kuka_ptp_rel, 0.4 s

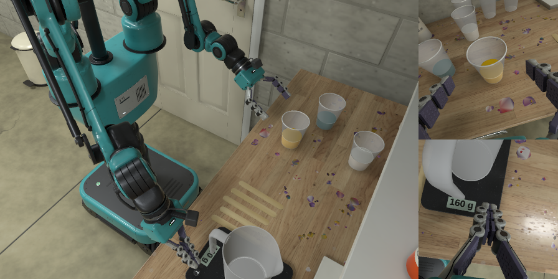R joints 25 45 132 13 63 -28, 698 -431 80, 49 0 -87, -1 -100 0, 0. L joints -7 36 164 0 30 0, 650 104 117, 86 -10 -50, -12 -99 0, 116. Torso joints 235. Camera 908 -674 844, -37 56 -74, 83 55 0

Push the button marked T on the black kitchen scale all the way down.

R: PTP_REL {A1 -0.14, A2 1.69, A3 0.96, A4 -0.08, A5 -0.02, A6 0.16}
L: PTP_REL {A1 -0.03, A2 0.08, A3 -0.11, A4 -0.05, A5 0.02, A6 0.05}
